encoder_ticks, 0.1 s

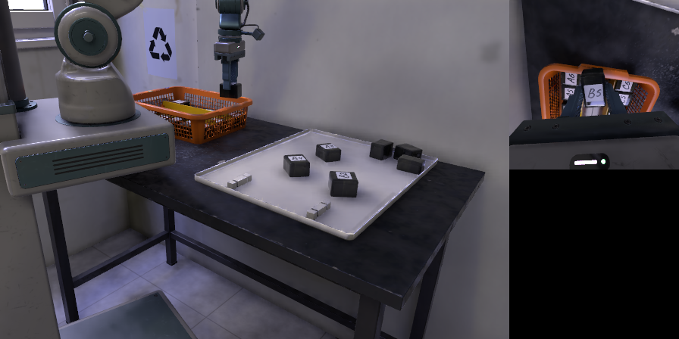R joints 16 36 47 116 -38 44 -70, 479 160 153, 0 0 -100, -83 -56 0, 36. Torso joints 521. Base. Camera -158 -853 379, 54 75 -38, 82 -58 3
2234,2456,2584,3366,1620,2554,1247,36,521,0,0,2048

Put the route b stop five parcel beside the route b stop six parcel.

2232,2487,2660,3378,1555,2582,1020,32,521,0,0,2048
